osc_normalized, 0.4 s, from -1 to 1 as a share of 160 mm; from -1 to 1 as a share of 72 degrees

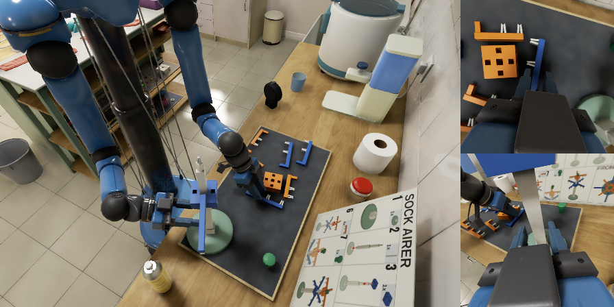R 574 -138 1150, 63 73 -26, 76 -65 0, 45. L 618 90 1072, 46 17 -87, 35 -94 0, 28. Base. Camera 896 -298 1832, -48 43 -76, 68 74 0

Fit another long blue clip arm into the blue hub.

[0.097, 0.114, -0.034, 0.000, 0.000, 0.000, 0.71, 0.017, 0.008, -0.141, -0.002, -0.005, 0.000, 1.00, 0.000, 0.000, 0.000]
